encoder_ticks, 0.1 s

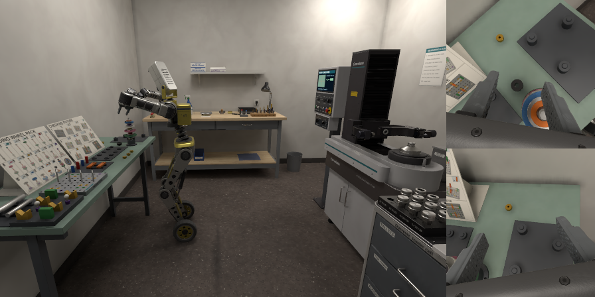R joints 128 78 -101 135 -103 68 50, 433 -247 264, 75 16 -64, 21 -98 0, 86. L joints 111 21 -86 110 -97 71 29, 430 -52 243, 47 -37 -80, -84 -48 -26, 54. Torso joints 407. Base. Camera -49 2057 501, -16 -95 -27, -99 17 0
3502,2938,896,3584,873,2821,2617,86,3311,2292,1068,3301,941,2860,2382,54,407,0,0,2048

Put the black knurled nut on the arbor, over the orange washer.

3502,2938,896,3584,873,2820,2616,86,3287,2278,1077,3209,1029,2869,2112,54,407,0,0,2048
